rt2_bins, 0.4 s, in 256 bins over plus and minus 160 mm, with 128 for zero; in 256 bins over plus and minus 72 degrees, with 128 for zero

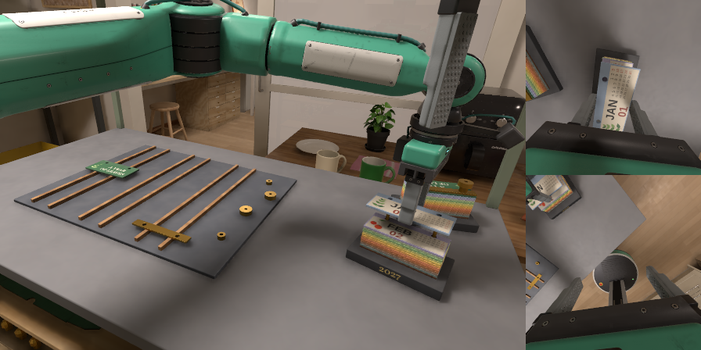R 497 -60 334, 0 0 -100, 0 -100 0, 110. L 724 125 119, 0 0 -100, -94 -35 0, 57. Base. Camera 269 -131 387, 48 76 -43, 86 -51 4

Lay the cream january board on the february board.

0 128 128 128 128 128 128 0 128 128 126 128 128 128 148 128 128 128
